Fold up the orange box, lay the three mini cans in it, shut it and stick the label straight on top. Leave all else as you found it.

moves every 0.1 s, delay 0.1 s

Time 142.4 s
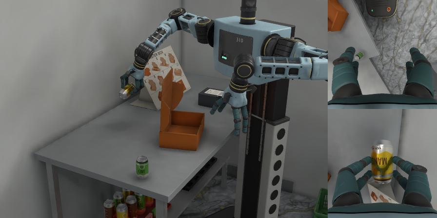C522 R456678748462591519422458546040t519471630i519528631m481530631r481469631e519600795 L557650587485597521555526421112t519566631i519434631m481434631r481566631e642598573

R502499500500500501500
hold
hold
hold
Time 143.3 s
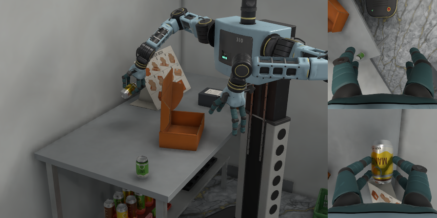C522 R458678751462590520423457548040t519471630i519528631m481530631r481469631e522600797 L555650589486597522553526419112t519566631i519434631m481434631r481566631e640598572

B486507451
B484508442
B482510434
B481511427
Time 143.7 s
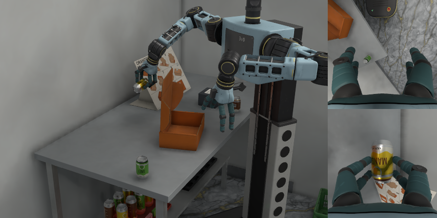C522 R475678772465590525431457559040t519471630i519528631m481530631r481469631e542600806 L546650597489597523541526412112t519566631i519434631m481434631r481566631e630598568

B479512422
B478512419
B477512417
B478513417
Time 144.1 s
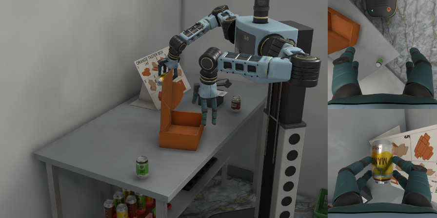C522 R505678798472590532446457573040t519471630i519528631m481530631r481469631e577600817 L536650612495597525520526406112t519566631i519434631m481434631r481566631e611598565

B478513418
B479512422
B480510426
B482510433
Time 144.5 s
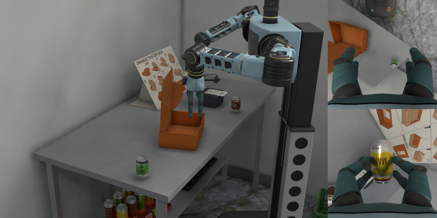C522 R542678817480590538464457583040t519471630i519528631m481530631r481469631e616600819 L528650628501597526498526403112t519566631i519434631m481434631r481566631e590598566

B484509441
B486507450
B489505460
B492504471
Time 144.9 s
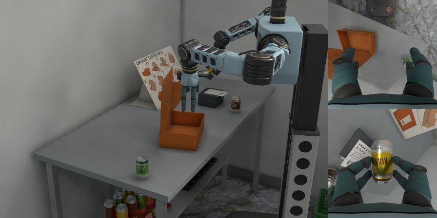C522 R570678826486590541478457588040t519471630i519528631m481530631r481469631e645600814 L526650641505597525482526405112t519566631i519434631m481434631r481566631e576598570

B495503483
hold
hold
hold
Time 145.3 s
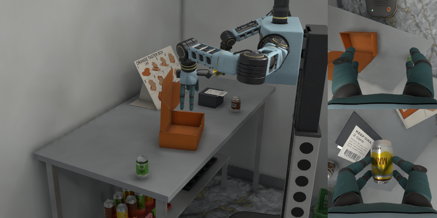C522 R577678827488590541482457589040t519471630i519528631m481530631r481469631e655600811 L525650645506597525478526406112t519566631i519434631m481434631r481566631e571598572

hold
hold
hold
hold
